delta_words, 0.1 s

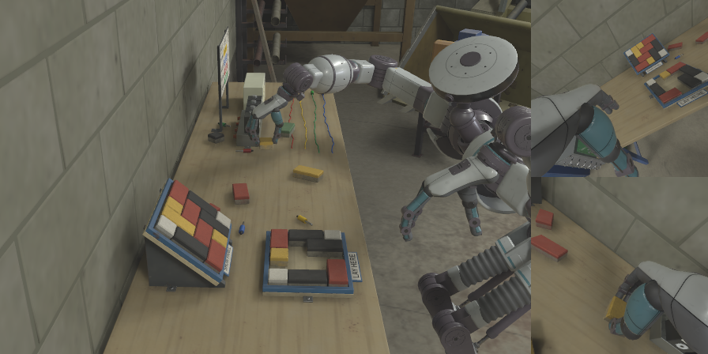R 2 815 2030, 0 100 0, -100 0 -7, 42, tips 21 25 153, 29 87 154, 5 88 154. L 362 623 1063, 0 100 0, 100 0 1, 119, tips 21 14 152, 30 -130 154, 6 -130 154. Base. Camera 914, 0 43 90, 100 0 0

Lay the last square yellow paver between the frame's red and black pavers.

R left 2 up 1 near 59 tipaway 0 close 15t502522495i500485496m500493498 L right 0 B500500500
